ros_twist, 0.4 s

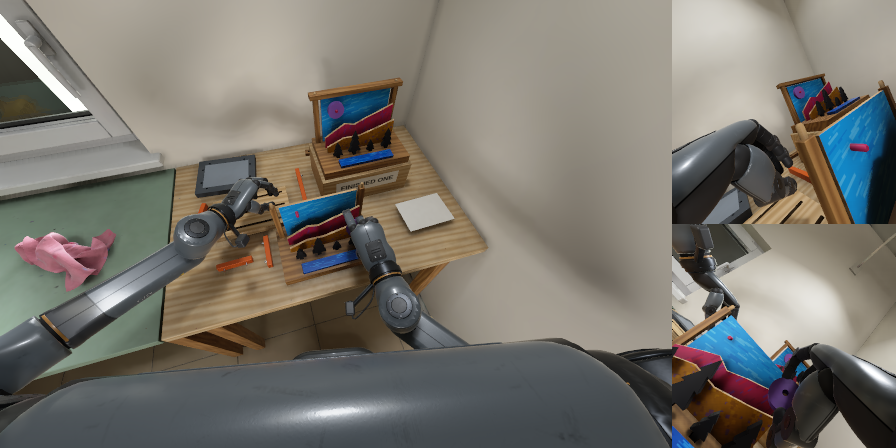R 428 -78 132, 78 4 -63, 60 26 76, 23, tips 18 19 107, 26 73 109, 6 45 64, -14 43 57. L 547 139 113, 42 -46 -78, -81 20 -55, 13, tips 17 -32 124, 25 -61 125, 6 -61 125, -13 -41 67. Base. Head -4 57. Camera 119 -5 638, 54 -4 -84, -8 -100 0

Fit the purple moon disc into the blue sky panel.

right_twist: {linear: {x: 0.003, y: 0.125, z: 0.035}, angular: {x: -0.47, y: -0.20, z: 0.45}}
right_gripper: {position: 0.009}
right_thumb: {thumb_x: 0.000, thumb_y: 0.000, thumb_z: 0.000}
right_index: {index_x: 0.000, index_y: 0.000, index_z: 0.000}
right_middle: {middle_x: 0.000, middle_y: 0.000, middle_z: 0.000}
right_ring: {ring_x: 0.000, ring_y: 0.000, ring_z: 0.000}
left_twist: {linear: {x: 0.000, y: 0.000, z: 0.000}, angular: {x: 0.00, y: 0.00, z: 0.00}}
left_gripper: {position: 0.013}
left_thumb: {thumb_x: 0.000, thumb_y: 0.000, thumb_z: 0.000}
left_index: {index_x: 0.000, index_y: 0.000, index_z: 0.000}
left_middle: {middle_x: 0.000, middle_y: 0.000, middle_z: 0.000}
left_ring: {ring_x: 0.000, ring_y: 0.000, ring_z: 0.000}
cmd_vel: {linear: {x: 0.000, y: 0.000}, angular: {z: 0.000}}
head: {pan: 0.00, tilt: 0.00}
